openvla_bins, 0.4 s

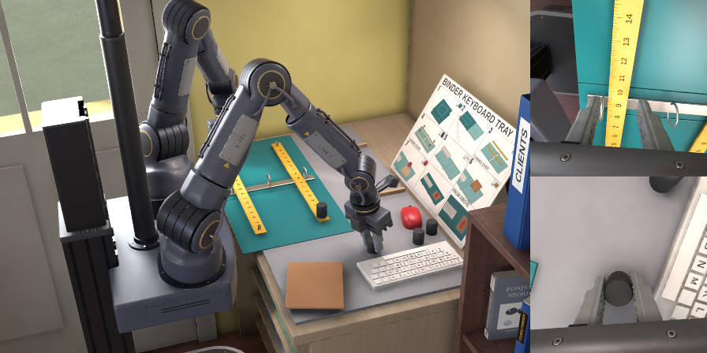R 264 164 1814, 22 76 61, 65 35 -68, 27. L -90 -48 2094, 12 95 30, 96 -18 21, 39. Base. Camera 1111, -6 -86 -51

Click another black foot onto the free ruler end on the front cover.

117 97 113 128 123 125 0 128 128 128 128 128 128 91 128 128 128
